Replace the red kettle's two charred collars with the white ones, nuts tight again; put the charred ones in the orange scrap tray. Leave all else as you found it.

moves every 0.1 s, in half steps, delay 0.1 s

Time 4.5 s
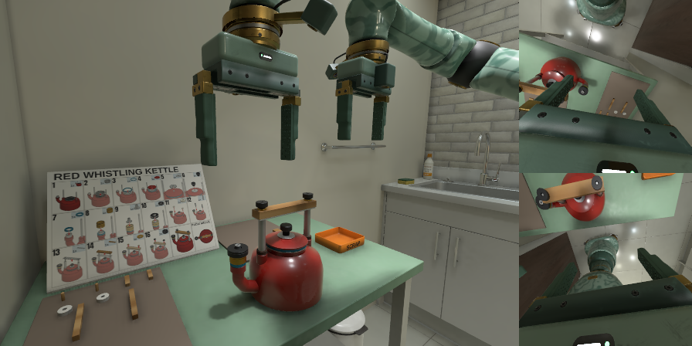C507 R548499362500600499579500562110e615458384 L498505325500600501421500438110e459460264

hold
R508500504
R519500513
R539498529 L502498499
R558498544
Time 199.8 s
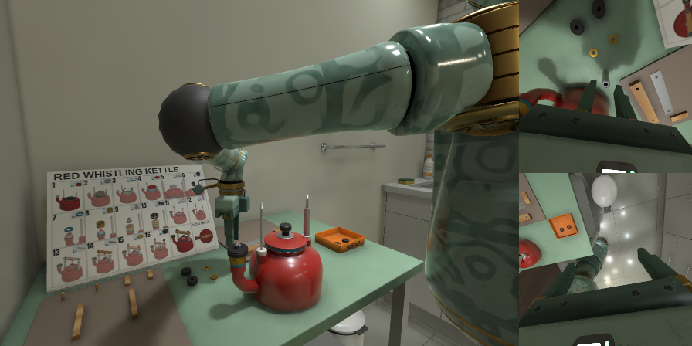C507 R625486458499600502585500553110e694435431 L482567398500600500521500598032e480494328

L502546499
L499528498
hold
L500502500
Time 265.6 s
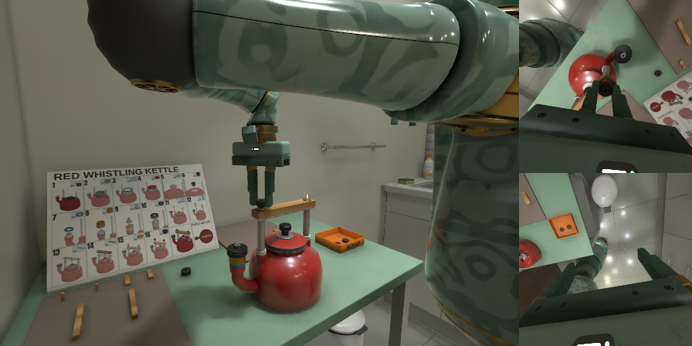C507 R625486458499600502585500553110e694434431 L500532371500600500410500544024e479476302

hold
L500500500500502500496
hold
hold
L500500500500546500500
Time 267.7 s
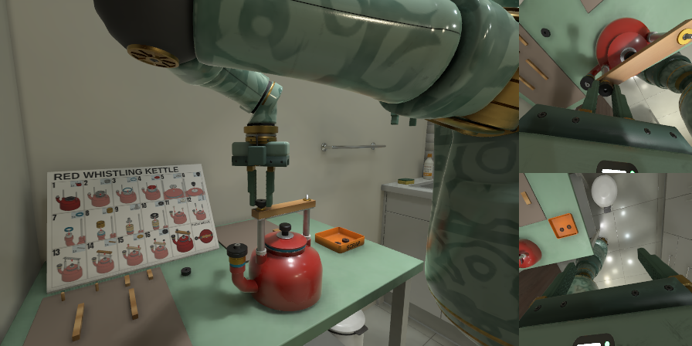C507 R625486458499600502585500553110e694435431 L500532371500600500590500457024e480469302

L500500500499614498500
L500500500499616498500
L500500500501616497500
L500500500502614499500e503492501
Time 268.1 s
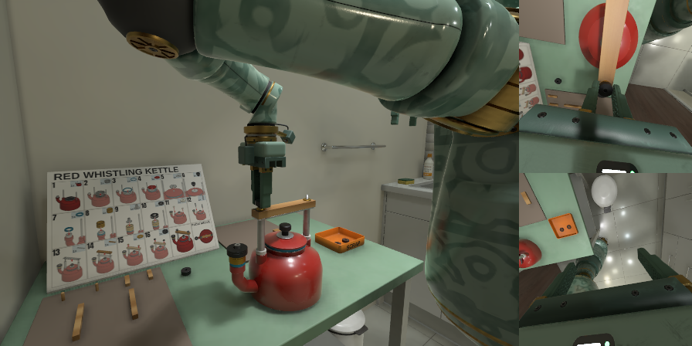C507 R625486458499600502585500553110e694435431 L500532371500600500529500404024e480468302

L500500500502614499500
L500500500502614499500
L500500500502616499500
L500500500502614499500e503490503
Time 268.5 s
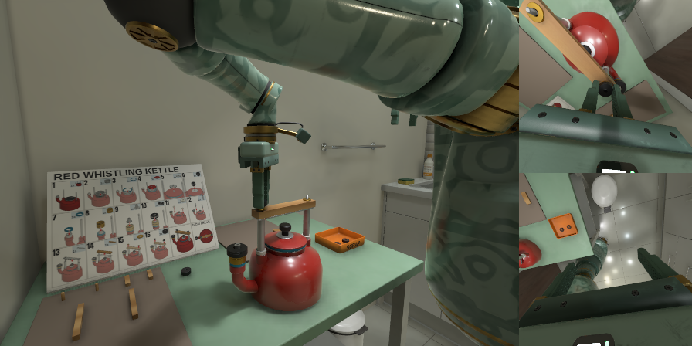C507 R625486458499600502585500553110e694434431 L500532371500600500449500414024e481467302

L500500500500606500500
L500500500500568500500
hold
hold
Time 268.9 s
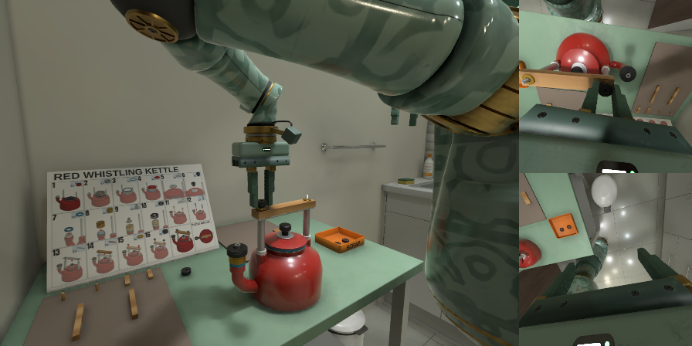C507 R625486458499600502585500553110e694435431 L500532371500600500409500459024e481465302

hold
L500500500500454500510
L500500500500408500500
L502500499500388500500
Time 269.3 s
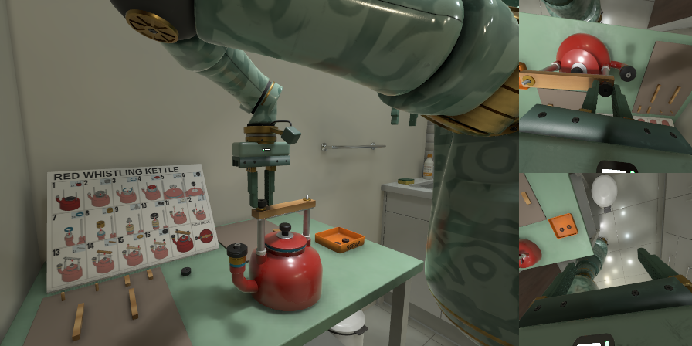C507 R625486458499600502585500553110e694435431 L500532371500600500419500441034e481466302

L502500499500386500500e499504498
L500500500500384500500
L500498500500386500500
L499498498500386500500
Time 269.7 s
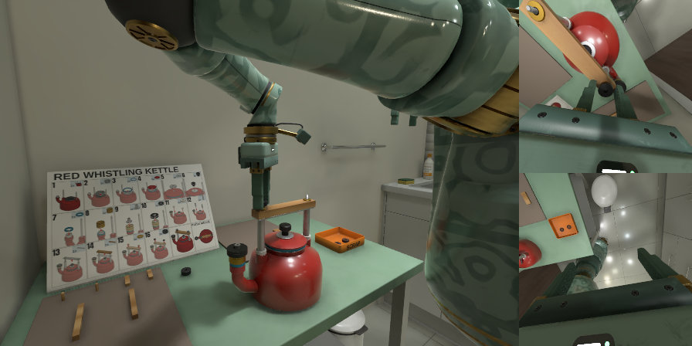C507 R625486458499600502585500553110e694435431 L500532372500600500489500401034e480468302

L499500498500386500500
L501500497500384500500
L502500499500386500500e500502500
L500500500498386501500
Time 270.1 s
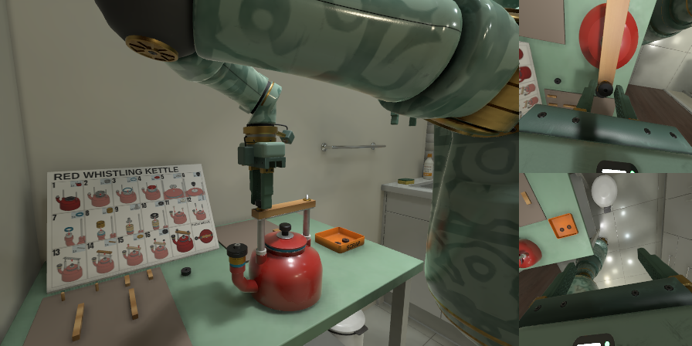C507 R625486458499600502585500553110e694435431 L500532371500600500566500425034e480470302

L500498500498386501500
L500500500501384502500
L500500500501386502500
L502500499500386500500
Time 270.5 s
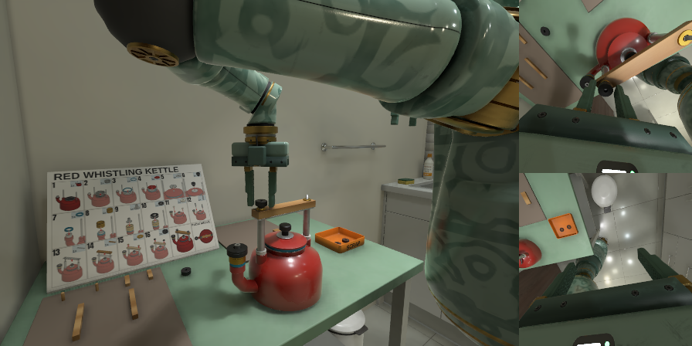C507 R625486458499600502585500553110e694435431 L500532371500600500600500499034e480471302

L501498497500386500500e501504502
L499498498498386501500
L500498500498386501500
L500500500500386500500
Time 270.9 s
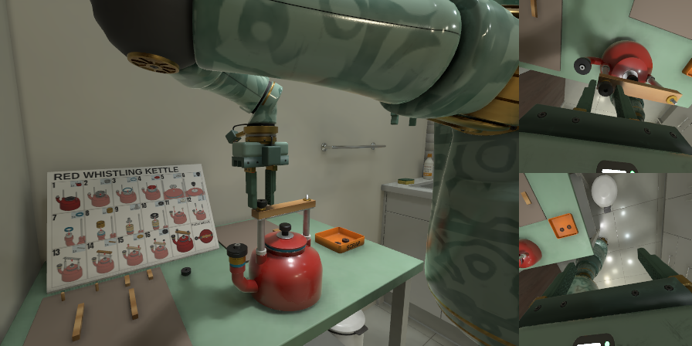C507 R625486458499600502585500553110e694434431 L500532371500600500569500573034e480472302

L500500500501386502500
L502500499500386500500e502504499
L502500499500386500500
L500498500498386501500
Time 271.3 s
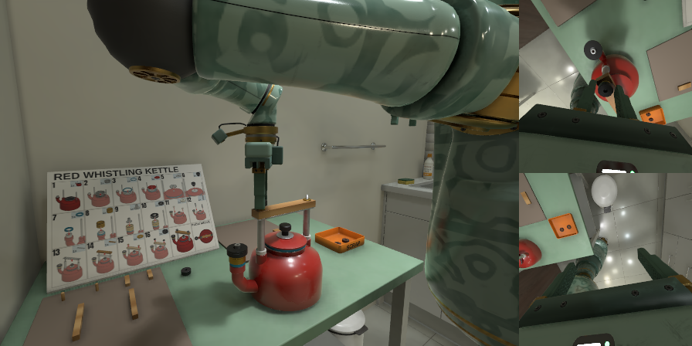C507 R625486458499600502585500553110e694434431 L501532371500600500492500600034e480474302

L499500498498386501496
L500500500500386500500
L500500500500394500496e499504498
L501500497500432500500
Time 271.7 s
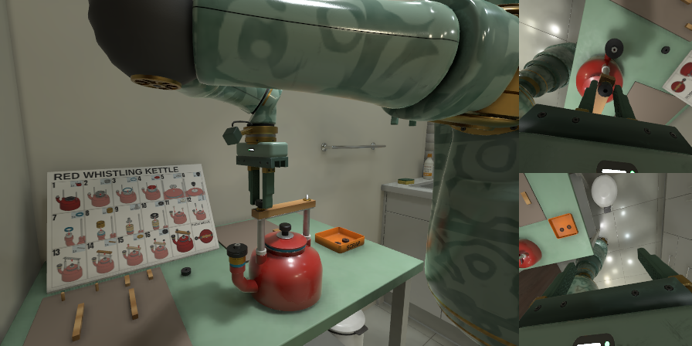C507 R625486458499600502585500553110e694434431 L500532371500600500422500562026e479476302

L502500499500472500496
hold
L502500499500500500496
L500500500500502500505
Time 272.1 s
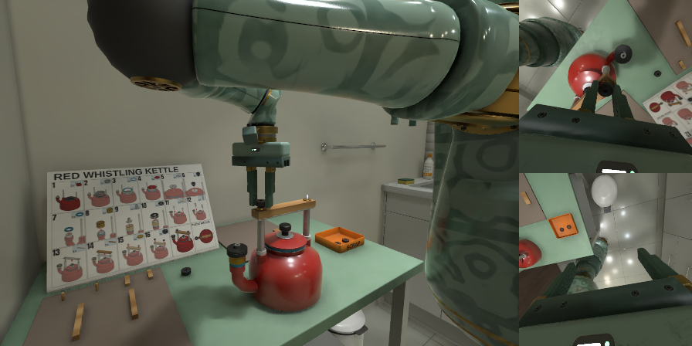C507 R625486458499600502585500553110e694434431 L500532371500600500410500544025e479476302

hold
hold
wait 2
L502500499500546500500
L502500499500592500500
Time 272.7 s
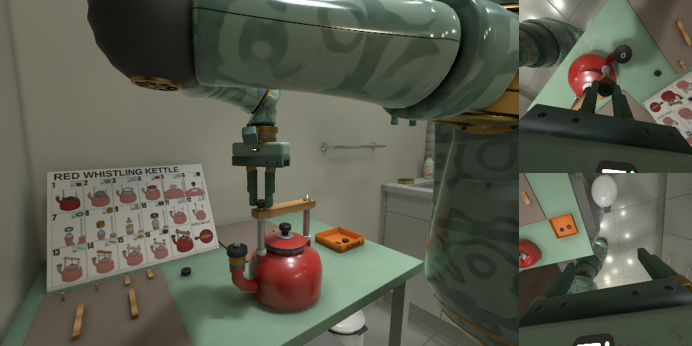C507 R625486458499600502585500553110e694434431 L500532371500600500412500547025e479476302

L502500499500612500500
Re499500498 L502500499500614500500e501488502
L502500499500616500500
L502500499500614500500
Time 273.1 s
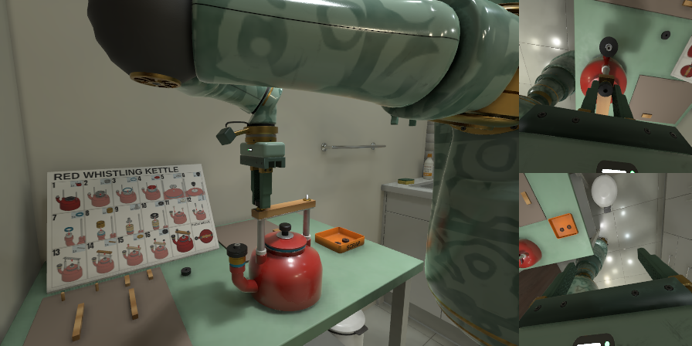C507 R625486458499600502585500553110e694434431 L500532371500600500473500596025e480474302

L502500499499614498500
L502500499499614498500
L502500499500616500500e502488499
L502500499502616499500
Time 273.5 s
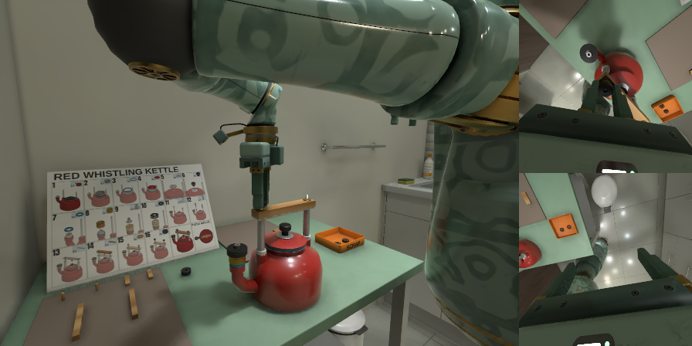C507 R625486458499600502585500553110e694434431 L500532371500600500553500585025e480472302

L502500499502614499500
L502500499501614497500
L502500499499614498500
L502500499500614500500e501488497
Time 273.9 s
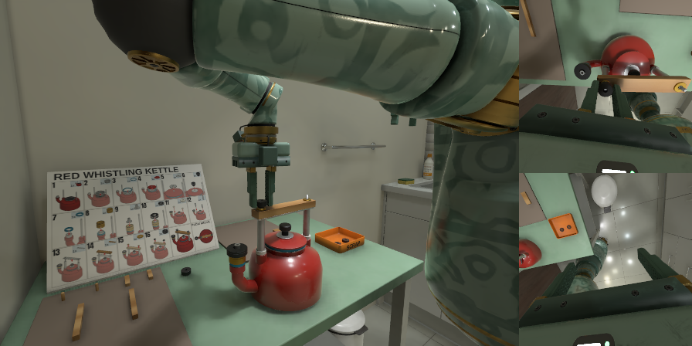C507 R625486458499600502585500553110e694434431 L500532371500600500598500518025e480471302

L502500499502614499500
L502500499501614497500
L501500497499614498500
L502500499499614498500
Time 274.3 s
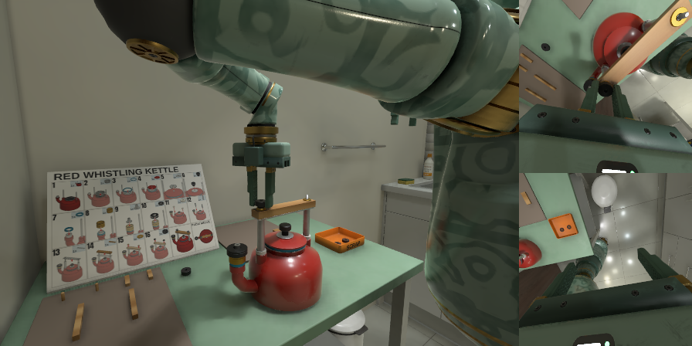C507 R625486458499600502585500553110e694434431 L500532371500600500579500439025e480469302

L502500499499614498500e501492502
L502500499499616498500
L502500499500614500500
L502500499500614500500e502486499
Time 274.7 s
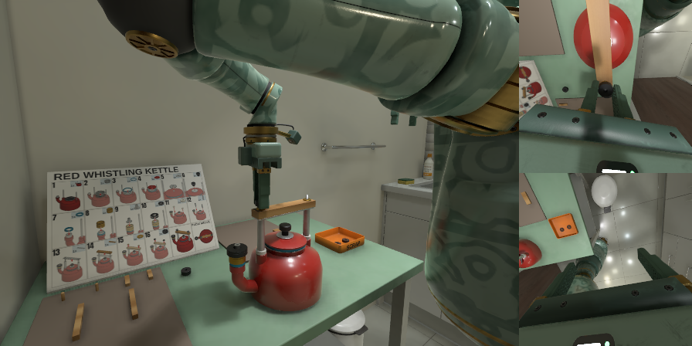C507 R625486458499600502585500553110e694434431 L500532371500600500508500400025e480468302

L502500499499614498500
L502500499499614498500
L502500499501614497500
L502500499502606499500
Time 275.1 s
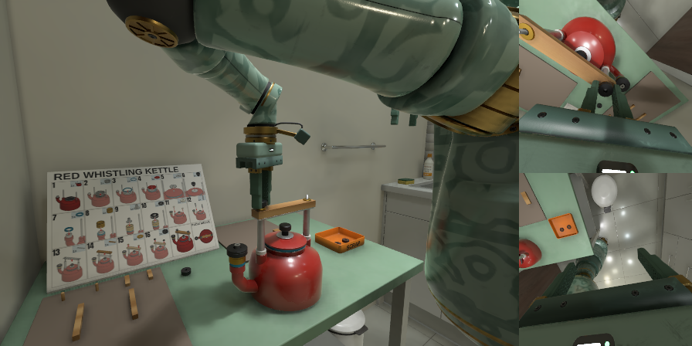C507 R625486458499600502585500553110e694434431 L500532371500600500432500427025e481466302

L502500499500568500500
L502500499500526500500
hold
L502500499500500500500
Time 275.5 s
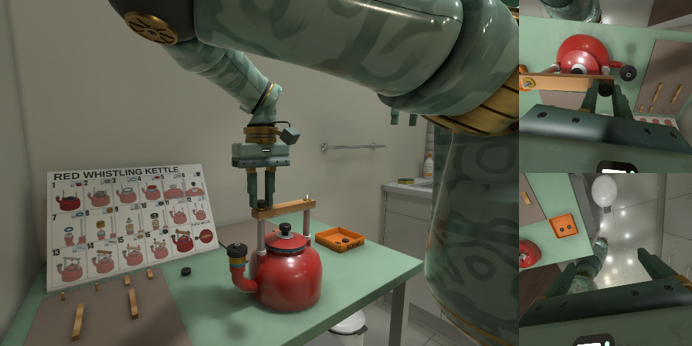C507 R625486458499600502585500553110e694434431 L500532371500600500408500460025e481465302

L502500499500492500510
L502500499500454500508
L500500500500412500500e499502498
L500500500500390500500
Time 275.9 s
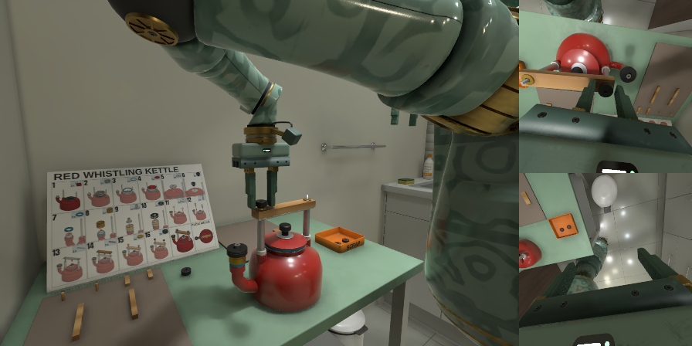C507 R625486458499600502585500553110e694434431 L501532371500600500414500448033e481466302

L500498500500384500500
L500500500500386500500
L499500498500386500500
L499500498500386500500
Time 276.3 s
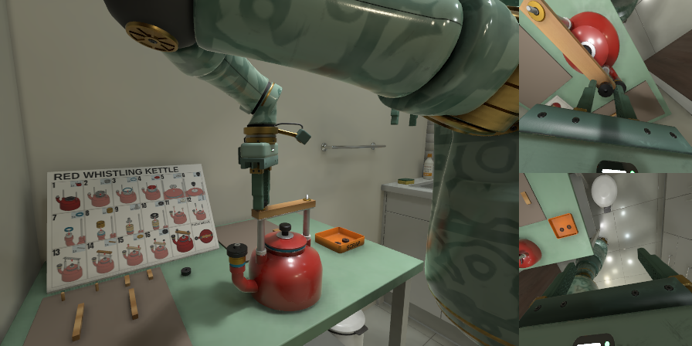C507 R625486458499600502585500553110e694434431 L501532371500600500479500402033e480467302

L500498500500386500500e501502502
L500498500498386501500
L500500500498386501500
L500500500501386502500
